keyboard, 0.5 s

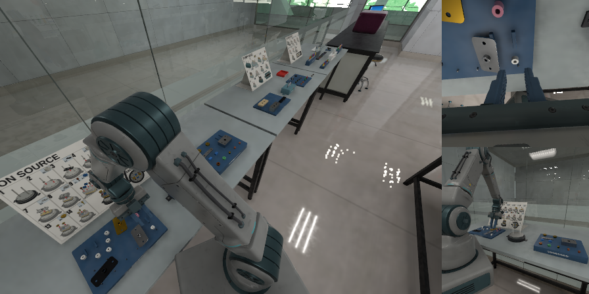R -286 620 235, 29 93 -23, 62 0 78, 26. Base. Camera 697, 0 71 70, 100 0 0

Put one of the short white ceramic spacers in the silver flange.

> d2 f8 s2
